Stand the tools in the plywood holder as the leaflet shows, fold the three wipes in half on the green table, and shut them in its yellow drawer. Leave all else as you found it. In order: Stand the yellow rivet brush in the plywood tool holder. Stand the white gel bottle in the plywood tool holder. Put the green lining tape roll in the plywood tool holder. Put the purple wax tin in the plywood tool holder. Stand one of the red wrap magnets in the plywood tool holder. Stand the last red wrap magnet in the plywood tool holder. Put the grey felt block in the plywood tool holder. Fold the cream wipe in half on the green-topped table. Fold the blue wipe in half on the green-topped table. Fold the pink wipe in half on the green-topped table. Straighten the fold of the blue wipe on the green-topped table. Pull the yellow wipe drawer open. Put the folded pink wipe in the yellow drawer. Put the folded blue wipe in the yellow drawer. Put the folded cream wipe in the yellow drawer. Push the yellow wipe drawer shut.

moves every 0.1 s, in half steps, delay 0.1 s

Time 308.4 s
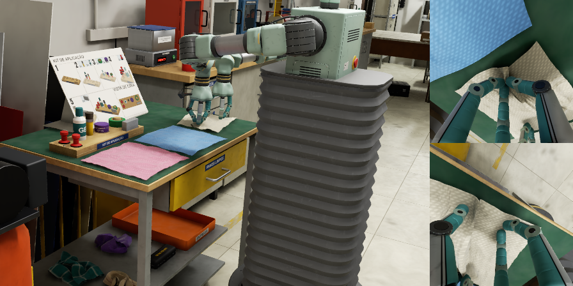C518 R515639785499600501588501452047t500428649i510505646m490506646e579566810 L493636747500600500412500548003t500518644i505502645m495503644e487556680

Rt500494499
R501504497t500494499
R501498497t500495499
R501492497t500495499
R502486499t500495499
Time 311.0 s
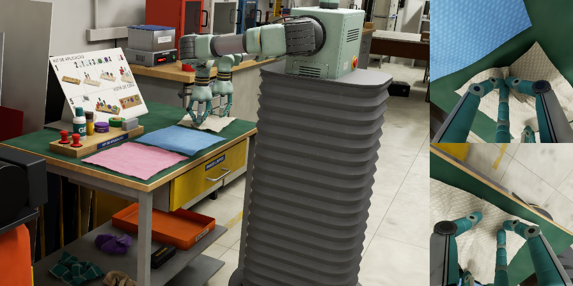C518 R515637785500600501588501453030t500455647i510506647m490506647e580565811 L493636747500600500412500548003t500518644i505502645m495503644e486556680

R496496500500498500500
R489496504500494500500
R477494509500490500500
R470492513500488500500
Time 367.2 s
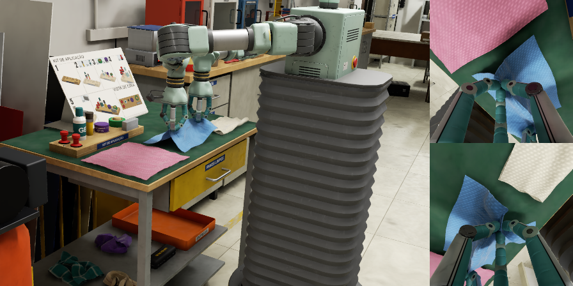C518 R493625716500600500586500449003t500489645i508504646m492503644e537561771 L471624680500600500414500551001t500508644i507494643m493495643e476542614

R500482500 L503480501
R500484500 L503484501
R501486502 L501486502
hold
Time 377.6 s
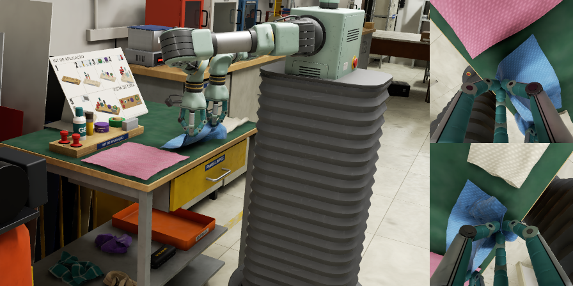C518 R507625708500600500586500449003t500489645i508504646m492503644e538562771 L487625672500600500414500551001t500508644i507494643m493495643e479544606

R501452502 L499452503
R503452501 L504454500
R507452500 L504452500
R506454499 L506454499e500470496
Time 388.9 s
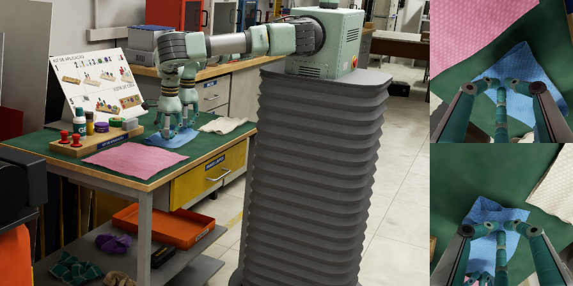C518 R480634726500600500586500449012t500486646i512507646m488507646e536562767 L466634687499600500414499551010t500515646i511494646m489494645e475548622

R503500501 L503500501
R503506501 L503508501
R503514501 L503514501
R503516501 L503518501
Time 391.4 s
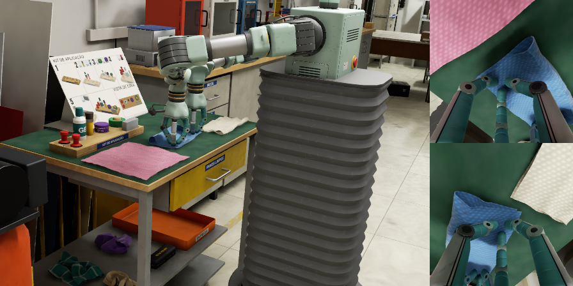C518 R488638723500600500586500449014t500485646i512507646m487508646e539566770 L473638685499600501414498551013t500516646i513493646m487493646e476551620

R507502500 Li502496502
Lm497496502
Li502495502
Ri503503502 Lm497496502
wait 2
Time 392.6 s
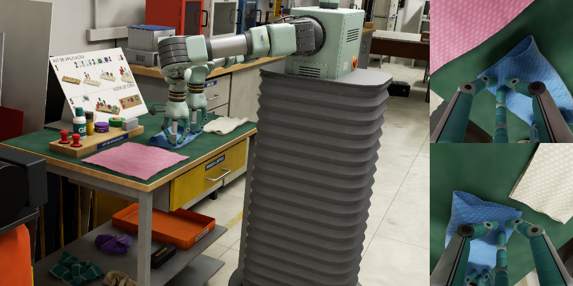C518 R488638723500600500586500449016t500485646i515509648m487509647e539565771 L473638684499600500414499551017t500515647i514490648m486490647e476551619

R504462500i501500500m500499500 L502462496i502499500m498499501
R509456495i498499499 L498454492i499502499m501503499
R513456490 L495456487i498503499
R520462486i498499499 L492462479i498503499m502503499
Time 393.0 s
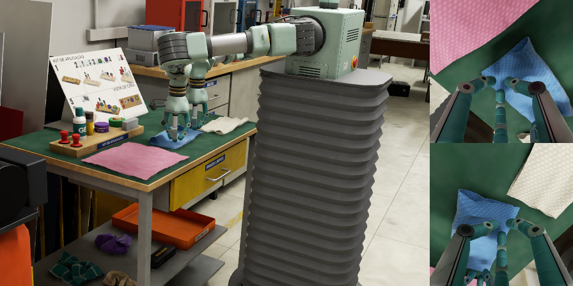C518 R489631722500600500586500449016t500485646i515509647m486508647e538561772 L473632683499600500414499551018t500515647i515490647m485490648e476547617

R522470485 L494470478m502502499
R520478486 L494478478
R515484489 L495484484
hold
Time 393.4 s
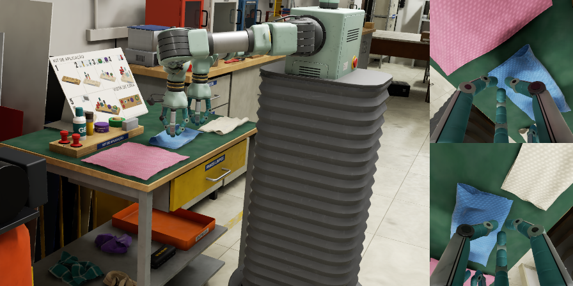C518 R492628720500600500586500449016t500485646i514508647m486508647e538560773 L471628680499600500414499551015t500516647i514492647m486492647e476545614

hold
hold
hold
B500505500
B500514500
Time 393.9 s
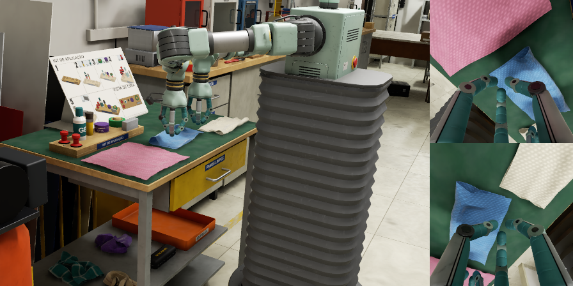C518 R492627719500600500586500449015t500485646i514508647m486508647e537559772 L471627679499600500414499551015t500516647i514492647m487492647e476544612

B500525500
B500535500
B500545500
B500552500
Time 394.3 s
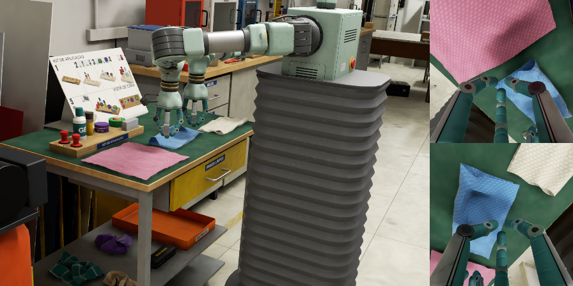C518 R487627710500600500586500449015t500485646i514508647m486508647e533559765 L466627670499600500414499551015t500516647i514492647m487492647e472544605

B500557499
B500560499
B499561500
B499560500
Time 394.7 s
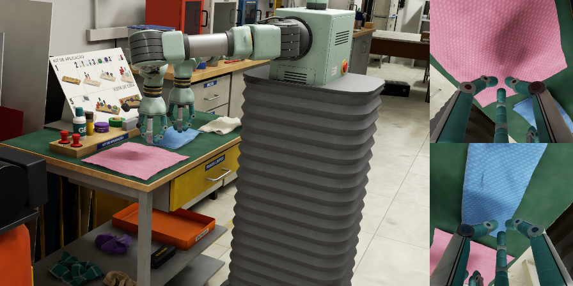C518 R475627688500600500586500449015t500485646i514508647m486508647e522559744 L454627648499600500414499551015t500516647i514492647m487492647e461544585

B500557500
B500552500
B500544500
B500536500
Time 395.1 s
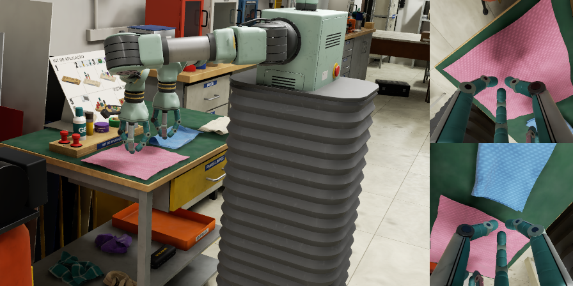C518 R464627668500600500586500449015t500485646i514508647m486508647e511559723 L443628627499600501414499551015t500516647i514492647m487492647e450544564

B500526500
B500515500
hold
hold
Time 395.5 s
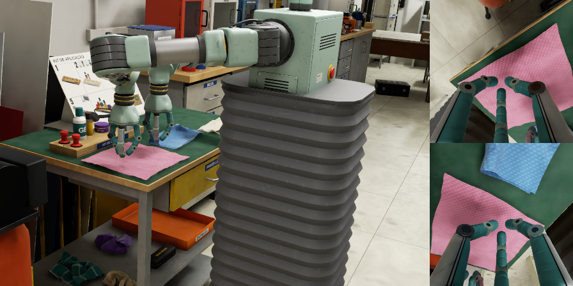C518 R460627659500600500586500449015t500485646i514508647m486508647e506559714 L438627619499600501414499551015t500516647i514492647m487492647e444544554

hold
hold
hold
hold
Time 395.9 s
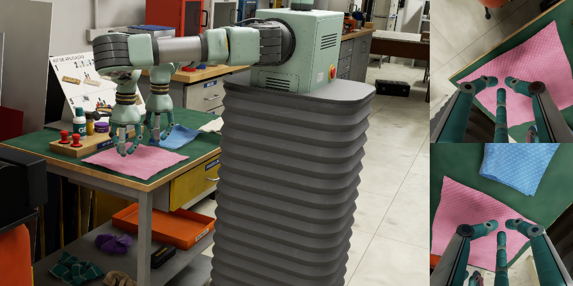C518 R460627660500600500586500449015t500485646i514508647m486508647e506559713 L439627620499600500414499551015t500516647i514492647m487492647e444544553

R502496499
hold
hold
R504500502t500492501i505503500m494503500 L504500502t500506500i505497500m495497500
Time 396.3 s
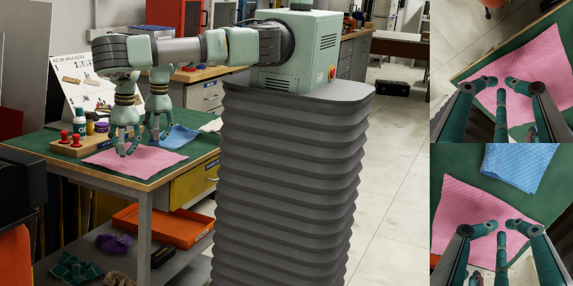C518 R460627660500600500586500449015t500485646i514508647m486508647e506559713 L439627619499600500414499551015t500516647i514492647m487492647e444544553

R503504501t500484501i513507500m487507500 L503504501t500515500i513493500m487493500
R502510499500498500500 L502510499500498500500i513493500m487493500
R502514499 L501512502500496500500
R503518501500496500500 L502516503
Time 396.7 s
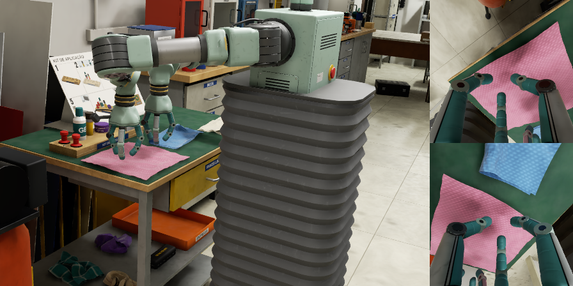C518 R460628660500600500586500450041t500471647i525514647m476514647e506560713 L439629620499600500414499551040t500529647i524486647m476486647e444545554

R504520502 L503518505500496500500
R504520502498496501500 L502518503t500501500
R504518502498496501500 L502516503500496500500
R504514502 L502512503
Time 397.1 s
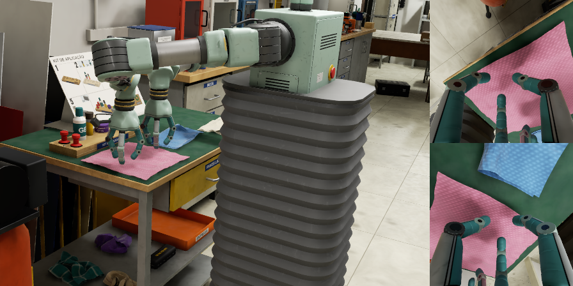C518 R460632660500600500587500451046t500469647i527515647m473515647e506562712 L439632620500600500413500549045t500531647i527485647m473485647e444547554

R503510501 L504510502
hold
hold
R503498501
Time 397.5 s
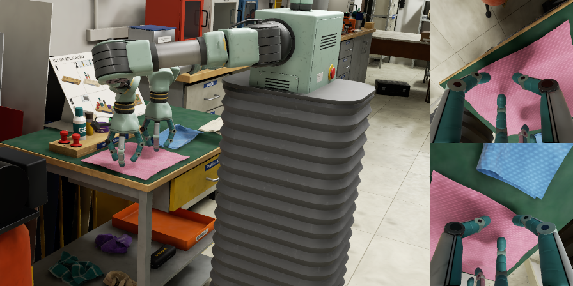C518 R460634660500600499588500452046t500469647i527515647m473515647e507563712 L439634620500600500412499548046t500531647i527485647m473485647e444549555

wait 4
L502496499
hold
hold
hold
Lt500512500
Lt500515501
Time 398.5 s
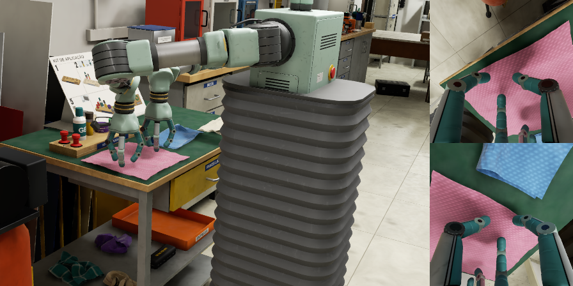C518 R460634660500600499588500452046t500469647i527515647m473515647e507563712 L439634620500600500412499548046t500531647i527485647m473485647e444549555

Lt500515501
Lt500514499
hold
hold
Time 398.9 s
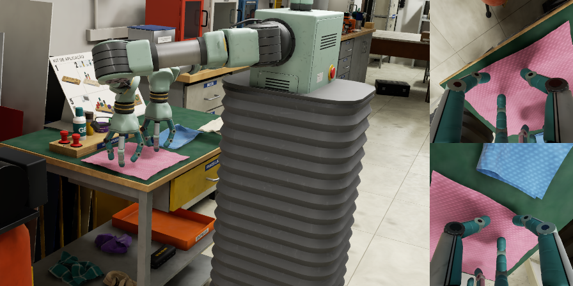C518 R460634660500600499588500452046t500469647i527515647m473515647e507563712 L439634620500600500412499548057t500548648i527485647m473485647e444549555

hold
hold
hold
Rt500486501
hold
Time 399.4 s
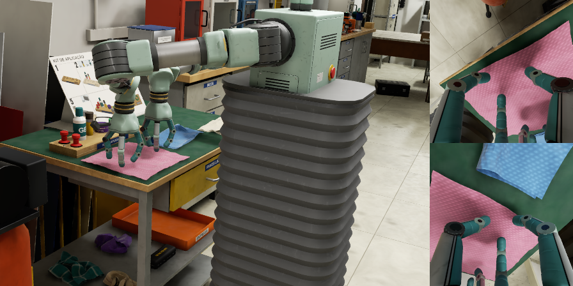C518 R460634660500600499588500452046t500469647i527515647m473515647e507563712 L439634620500600500412499548061t500554646i527485647m473485647e444549555

Rt500486500
Rt500487499
Rt500490499
Rt500493499
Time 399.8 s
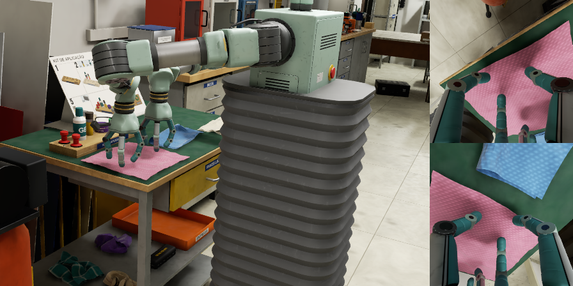C518 R460634660500600499588500452058t500450647i527515647m473515647e507563712 L439634620500600500412499548061t500554646i527485647m473485647e444549555

hold
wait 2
R503502501 L503502501
R503510501 L503510501
R503518501 L503518501
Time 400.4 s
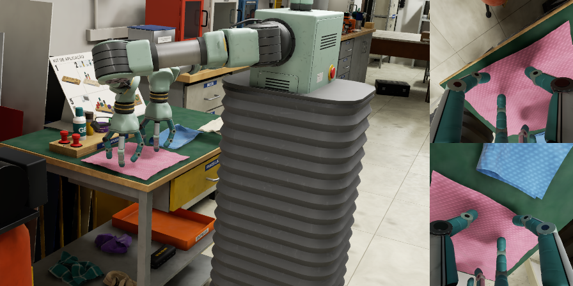C518 R460634660500600499588500452061t500446647i527515647m473515647e507564712 L439634620500600500412499548061t500554646i527485647m473485647e444549555

R503522501 L503522501
R503520501 L503520501
R503518501 L503518501
R503514501 L502514499
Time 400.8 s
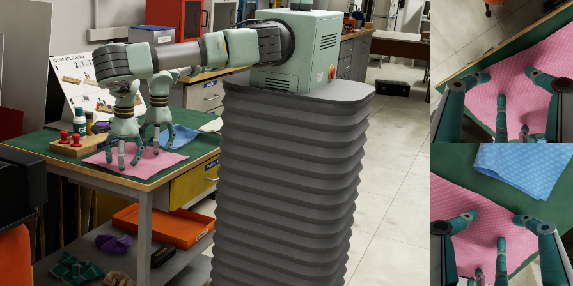C518 R460638660500600499588500452061t500446647i527515647m473515647e507566712 L439638620500600500412500548061t500554646i527485647m473485647e445551556

R503512501 L502512499
R503510501 L502510499
R501506502 L502506499
hold
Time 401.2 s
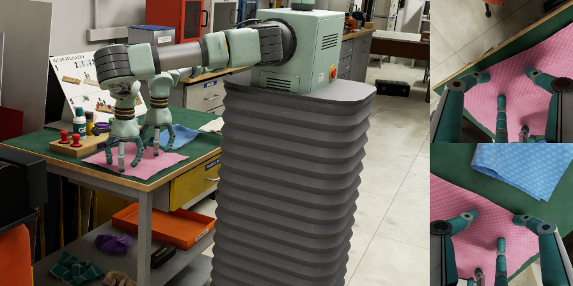C518 R460639660500600499588500452061t500446647i528515646m474515647e507566711 L439639620499600500412499548061t500554646i527485646m473485646e445552556

hold
L502504499500500500500
hold
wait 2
Rt500505500i496498500m504497500 Lt500495500i496502500m504502500
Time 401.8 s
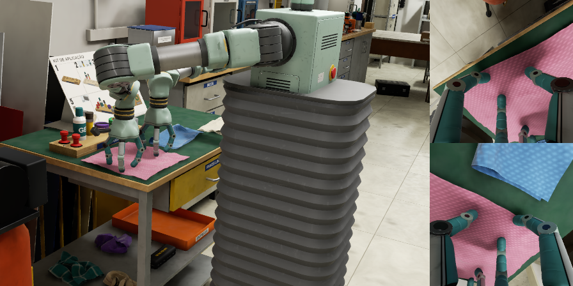C518 R460639660500600499588499452061t500446647i528515646m474515647e507566711 L439639620500600500412500548061t500554646i527485646m473485646e445551556

hold
R503504501t500505500 Lt500495500
R502504503t500505500i500501500m501500500 Lt500495500i500499500m500499500
Rt500505500 Lt500495500
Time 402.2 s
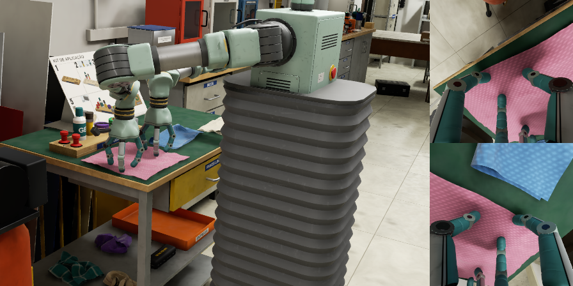C518 R460638660500600499588499452057t500451647i528515647m474514647e507566711 L439638620500600500412500548056t500548646i527486646m473486647e445551556

Rt500505500 Lt500495500
Rt500505500 Lt500495500
Rt500505500 Lt500495500i501499500m500499500
Rt500505500 Lt500495500i501499501
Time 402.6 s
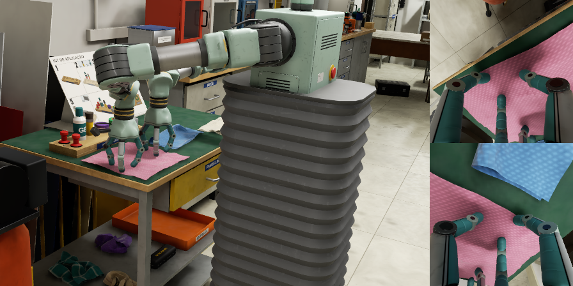C518 R460638660500600499588500452054t500457647i528516646m474515647e507566711 L439639620500600500412500548054t500543647i527484646m473485646e445551556

Rt500505500 Lt500495500
Rt500505500 Lt500495500m499500501
R504506502t500505500 Lt500495500
Rt500506500 Lt500495500
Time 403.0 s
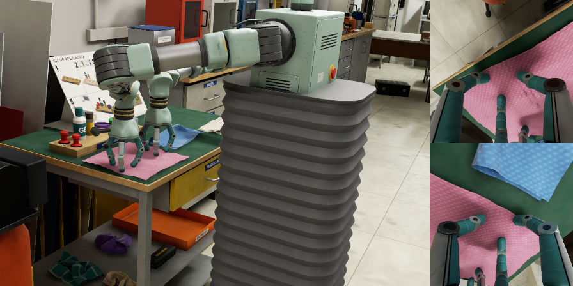C518 R460638660500600499588500452051t500462647i528516646m474516647e507566711 L438639620500600500412500548051t500538647i527484646m473484646e445551556

R504504502t500506500 Lt500495500
Rt500506500m500499500 Lt500495500i502499501
Rt500505498i495497499m506496498 Lt500494500
Rt500513496i485491495m516490494 L504506500m499500500
Rt500520492i476486489m524485488 Lt500498499i500501500m501501500
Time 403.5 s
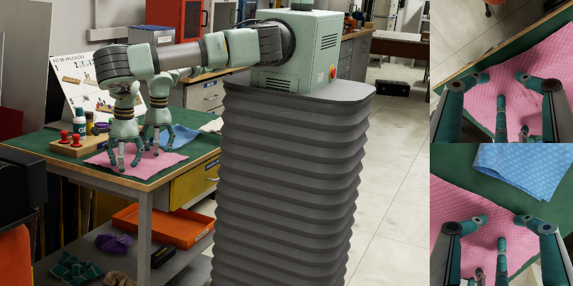C518 R460638660499600499588500452049t500465647i528517646m475515647e507566711 L438638620500600500412499548049t500535647i527484646m473484646e445551556

R502504499t500518493i475486488m521487488 Lt500490497i490507497m510507497
Rt500513495i483490492m515491492 L505504497t500483494i481512492m519512492
R503500501t500508498i492495497m508495497 L503504498t500479492i475515488m525515488
R503502501t500489507i511507509m489508510 Lt500484494i478512490m520511490
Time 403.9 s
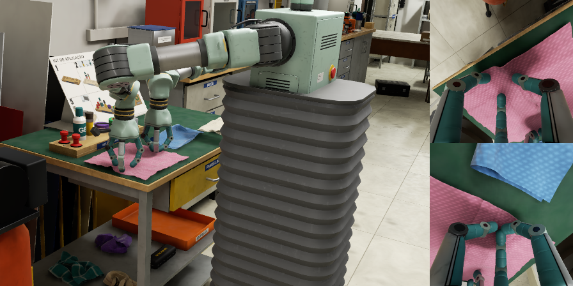C518 R460639660500600500588500452002t500486639i507503637m495501637e507567711 L439639620500600500412500548034t500526645i522487644m480489644e445552556

R504504502t500492507i508506508m492507509 L504498502t500490497i487507495m512507495
R505506501t500499506i506505507m494506508 L504500502t500494499
R504510502t500494506i502502504m498502504 L503504501t500509507i509494509m491493509
R505510501t500458505i501501503m500501503 L500506500t500506506i508494508m493494508
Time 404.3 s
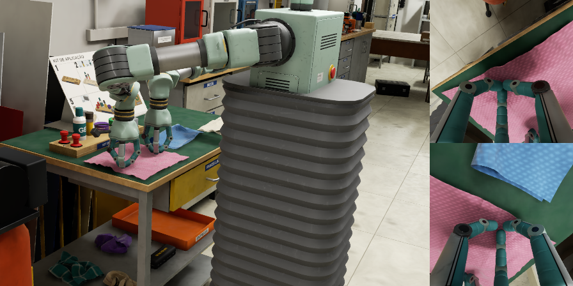C518 R460639660499600499588500452008t500485644i511506644m491504644e507567711 L439640620500600500412500548000t500511640i506498638m494498638e445552556

R505510501t500457502i499500502m501499502 L500508500t500499506i506495507
R502508503t500468502i499501502m502500502 L502512499t500495504i503498504m497498504
R497508506502500499500t500488501i497500501m503500501 L502512499t500495503i501499503m499499503
Rt500504500i496499501m500501500 L505512497t500501502i500501502m500501502
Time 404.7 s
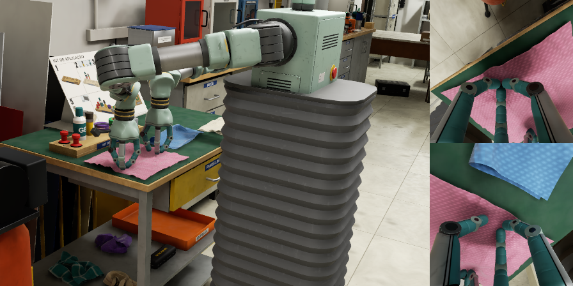C518 R461639660499600499588501452024t500459646i510505646m493503646e507567711 L438639621499600501412498548004t500509645i509494644m491494644e445552556

R500508504t500504500i500501500 L507510496i499502502m501502502
R500506504t500505500 L507510496i499503501
Rt500505500 L505508497i498502501m502502501
L503508498t500498499i497502499m503501499
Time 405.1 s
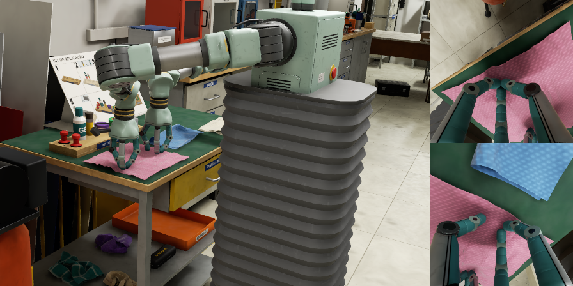C518 R460639660500600500588500452024t500461647i510506646m492505646e507566711 L439639620499600501412499548002t500509646i508495646m492495646e445552556

R502504503t500505500m499499500 L502506499t500490495i488507493m512506493
Rt500506499 L502506499t500483490i480511485m520511485
Rt500502500m500499500 L502502499t500483489i479512483m522512483
Rt500509498i491493495m510494495 L503502498t500484490i480512484m520512484
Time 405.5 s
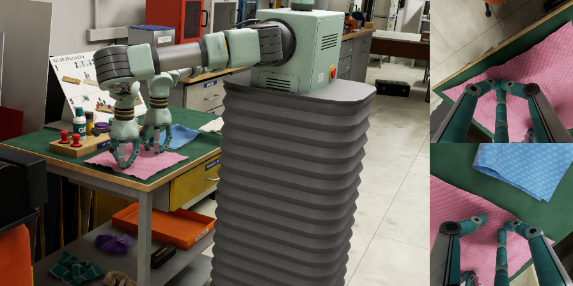C518 R460639660500600500588501452023t500464647i510508646m492505646e507566711 L439639620500600500412500548000t500506645i505497645m495496645e445552556

Rt500516495i483488489m518489488 L503502498m520512485
Rt500521492i478486484m522487483
Rt500518493i479489485m521490484 L503504498
R503500501i479492486m521493486
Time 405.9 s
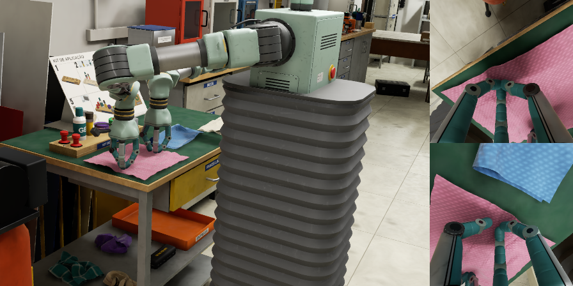C518 R460639660500600500588500452006t500478643i506500643m496497643e507566711 L439639620500600500412500548000t500506645i505497645m495497645e445552556

R503502501t500505499
R502504499t500492506i501507504m499508504
R503506501t500494506i499506504m502507504
Rt500496505i499505504
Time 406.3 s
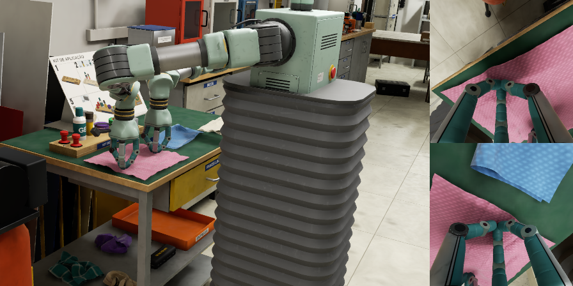C518 R460639660499600500588501452005t500480644i506498644m495496644e507566711 L439639620499600501412499548000t500506645i505497645m495497645e445552556

Rt500500502i497504502m504505502
R504508500t500502502i496503502m504504502
R504508500t500503501i495502501 L503506498
R504508500t500504501
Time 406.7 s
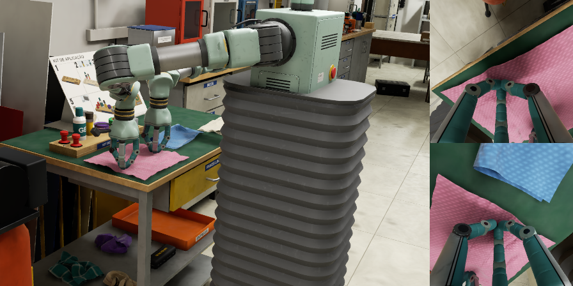C518 R460638660499600500588501452004t500482647i506499646m496496647e507566711 L439639620499600501412499548000t500506645i505497645m495497645e445552556

R507508500t500505500i494501500
R507506500t500506500
Rt500507499 L503504498
Rt500508499
